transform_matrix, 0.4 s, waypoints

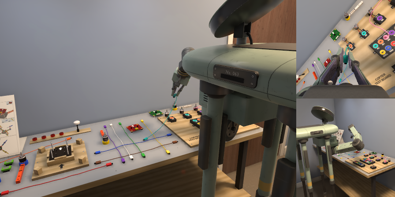R 609 -31 213, 54 -3 -84, -62 -69 -37, 13. Base. Camera -332 513 539, 88 -35 -31, -38 -92 -5
matrix: 0.571 -0.619 0.538 0.609 -0.720 -0.693 -0.033 -0.031 0.393 -0.369 -0.842 0.213; gripper: 0.013
base: 0.000 0.000 0.000

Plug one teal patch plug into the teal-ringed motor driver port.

matrix: 0.773 -0.298 0.559 0.624 -0.320 -0.945 -0.061 -0.129 0.547 -0.132 -0.827 0.136; gripper: 0.010
